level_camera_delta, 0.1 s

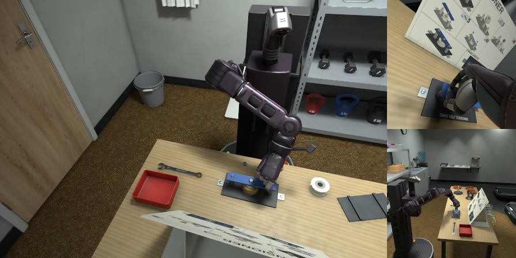R 190 714 441, 0 100 0, -61 0 -79, 2, tips 14 28 90, 15 49 91, 6 37 54, -8 33 49, -18 33 44. Base. Camera 771, -5 71 70, 100 8 0

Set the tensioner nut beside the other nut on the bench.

R501494500500489500498t501504499i501496498m500501499r500501499l500501499 B500500500
